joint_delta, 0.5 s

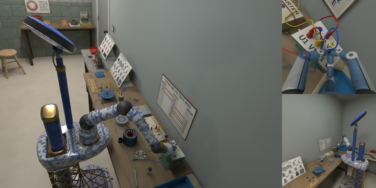R joints 33 45 -16 90 84 50 -39, 621 -317 184, 75 18 -64, 36 -92 16, 8, tips 0 -12 143, 9 9 143, -6 9 143. Torso joints 585. Base. Camera -45 -969 1302, 37 72 -59, 92 -38 11

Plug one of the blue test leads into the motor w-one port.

R339614287162102698988503t500499501i502499501m497501501 T501 B500500500
